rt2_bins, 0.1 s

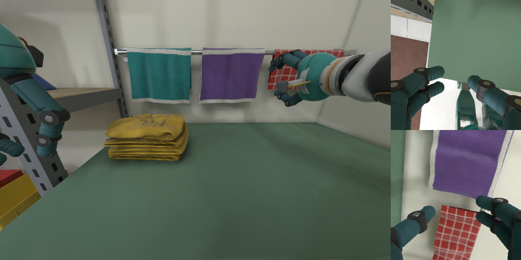R 584 -245 1066, 100 4 -6, 5 26 96, 52, tips 0 -35 145, 12 34 146, -12 34 146. L 363 219 987, 0 0 -100, 14 -99 0, 29, tips 0 24 145, 12 -23 146, -12 -23 146. Base. Head -2 22. Camera 201 -3 1076, 93 -3 -37, -3 -100 0

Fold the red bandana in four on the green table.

0 130 128 129 139 122 121 148 128 128 128 128 128 128 128 128 128 128 128 128 128 128 128 195 128 128 128 128 128 128 128 128 128 128 128 128 128 128
